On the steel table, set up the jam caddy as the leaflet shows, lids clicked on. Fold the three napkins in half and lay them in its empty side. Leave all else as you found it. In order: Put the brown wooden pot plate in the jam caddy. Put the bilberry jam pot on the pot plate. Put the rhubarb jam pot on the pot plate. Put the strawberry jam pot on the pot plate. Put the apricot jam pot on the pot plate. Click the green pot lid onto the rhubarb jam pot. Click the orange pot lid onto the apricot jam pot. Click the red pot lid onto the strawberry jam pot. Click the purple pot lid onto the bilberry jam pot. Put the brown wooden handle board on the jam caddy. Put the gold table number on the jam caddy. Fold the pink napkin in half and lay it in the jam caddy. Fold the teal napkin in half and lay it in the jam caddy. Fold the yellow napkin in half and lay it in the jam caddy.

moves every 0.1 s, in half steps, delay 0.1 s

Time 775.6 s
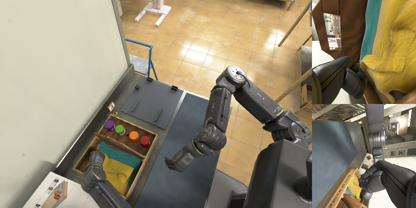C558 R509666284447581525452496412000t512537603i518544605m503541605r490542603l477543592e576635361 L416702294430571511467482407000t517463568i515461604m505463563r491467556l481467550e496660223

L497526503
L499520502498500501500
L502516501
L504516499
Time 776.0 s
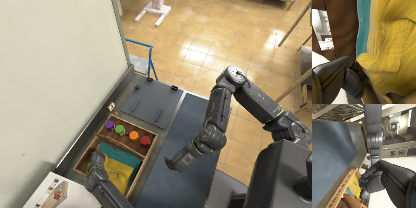C558 R509666285447581525452496412000t512537603i518544605m503541605r490542603l477543592e576635361 L415706294428569510468481407000t517463568i515461604m505463563r491467556l481467550e497662226

L504514501
L504510501
hold
L504502499
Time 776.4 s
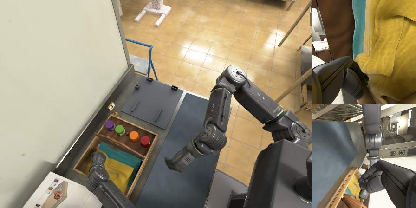C558 R510666284447581525452496412000t512537603i518544605m503541605r490542603l477543592e576635361 L415708295428569510468480407000t517463568i515461604m505463563r491467556l481467550e497664227

hold
hold
L501500496
L500500494498500501500
L496500493495500503500
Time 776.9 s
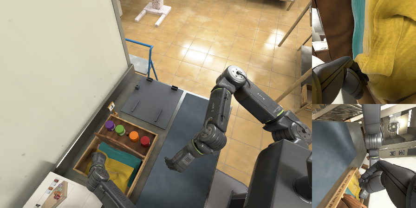C558 R510666285447581525452496412000t512537603i518544605m503541605r490542603l477543592e576635361 L415709294428569510468480407000t517463568i515461604m505463563r491467556l481467550e497664227

L495500490495500503500i499497501
L495502490495500503500i499496501
L495500490495500503500
L495500490495500503500
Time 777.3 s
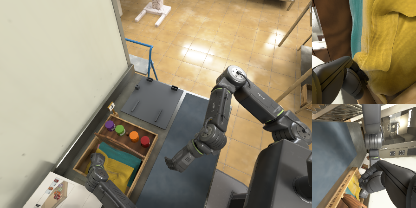C558 R510666285447581525452496412000t512537603i518544605m503541605r490542603l477543592e576635361 L413709293427568508468477408000t517463568i514460605m505463563r491467556l481467550e497663228

L495500490495500503500i499496501
L495500490495500503500
L496500491495500503500
L496500491495500503500i499496501
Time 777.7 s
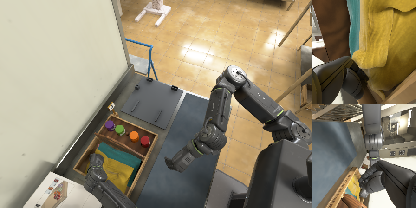C558 R510666285447581525452496412000t512537603i518544605m503541605r490542603l477543592e576635361 L412709292426567506468474409000t517463568i514459605m505463563r491467556l481467550e498663230

L496500491495500503500
L498500493
hold
hold
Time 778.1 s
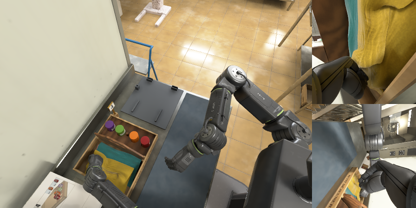C558 R510666285447581525452496412000t512537603i518544605m503541605r490542603l477543592e576635361 L411709291425566505468472409000t517463568i514459605m505463563r491467556l481467550e498663231

Li500498500
hold
Li500497501
L503500497
hold
Li499498500
hold
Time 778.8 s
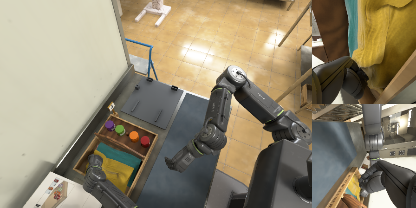C558 R510666284447581525452496412000t512537603i518544605m503541605r490542603l477543592e576635361 L411709291425566505469472409000t518463568i514458605m505463563r491467556l481467550e498663231

L501502496498500501500
L500500494496500501500
L496500491495500503500i499496501
L496500491495500503500
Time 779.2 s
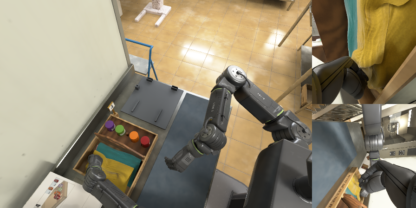C558 R510666285447581525452496412000t512537603i518544605m503541605r490542603l477543592e576635361 L410709291425566504469470410000t518463568i514460604m505463563r491467556l481467550e498662233

L496500491495500503500
L496500491495500503500
L496500491495498503500
L497500489495498503500i499496501e513496549
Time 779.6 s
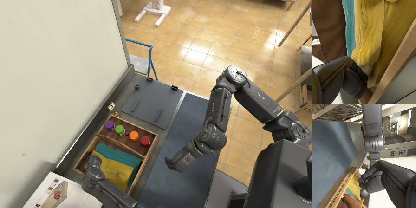C558 R510666285447581525452496412000t512537603i518544605m503541605r490542603l477543592e576635361 L409709289424565502469467411000t518463568i514459605m505463563r491467556l481467550e499662236

L499500489495500503500e510498538
L503506488494500500500e505498512
Li500499500e500500494
Li500499500
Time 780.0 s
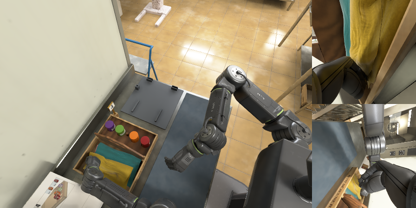C558 R510666285447581525452496412000t512537603i518544605m503541605r490542603l477543592e576635361 L408709288423564501469464412000t518463568i514459605m505463563r491467556l481467550e500662240

Li500500499
hold
hold
hold
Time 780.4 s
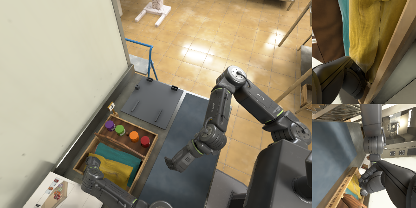C558 R510666285447581525452496412000t512537603i518544605m503541605r490542603l477543592e576635361 L408709288423564500470464412000t517463568i515461604m505463563r491467556l481467550e500661239

L506498495
hold
hold
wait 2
L505494497
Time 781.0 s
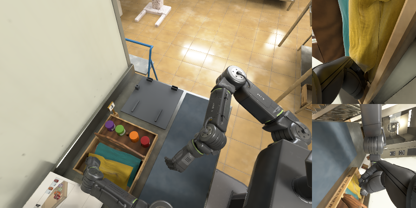C558 R510666285447581525452496412000t512537603i518544605m503541605r490542603l477543592e576635361 L408709288423564500470464412000t517463568i515461604m505463563r491467556l481467550e500661239

L504490499
L506482502i500497500e500492500
L508474502502500501500i500498500e491488481
L510468501i500499500
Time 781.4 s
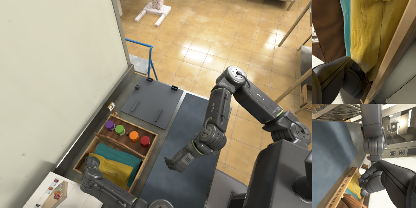C558 R509666285447581525452496412000t512537603i518544605m503541605r490542603l477543592e576635361 L407707288423564500470464412000t517463568i515461604m505463563r491467556l481467550e500660239

L515468498502500499500
L520468495503500497500i500499500
L526470495502500492500i500499500
L535468494501498490500i499498501
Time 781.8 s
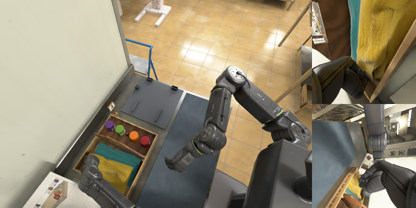C558 R509666284447581525452496412000t512537603i518544605m503541605r490542603l477543592e576635361 L409702288425566501469466411000t517463568i515462604m505463563r491467556l481467550e497656230

L544464492502496486500
L551468488501496482500i500499501
L556472487500496477500i500499500
L558478486500498473500i500499500
